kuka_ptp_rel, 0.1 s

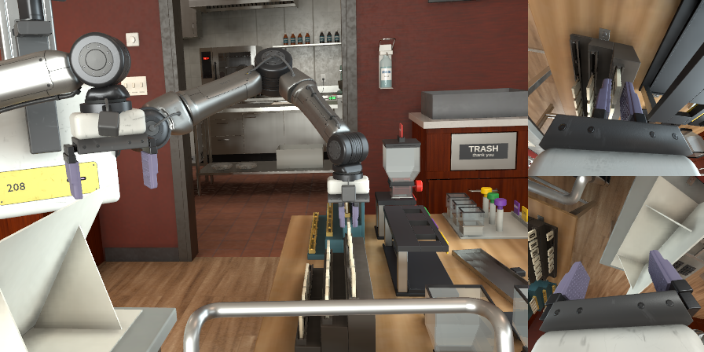R joints 103 6 -84 72 -80 101 -112, 552 45 357, 0 0 -100, 0 -100 0, 94. L joints 9 112 -42 103 107 -55 -37, 316 628 147, 0 0 -100, 57 82 0, 18. Torso joints 280. Base. Camera 1329 -110 508, -87 45 -19, 46 88 -5

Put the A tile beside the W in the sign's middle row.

L: GRIP(0.0)
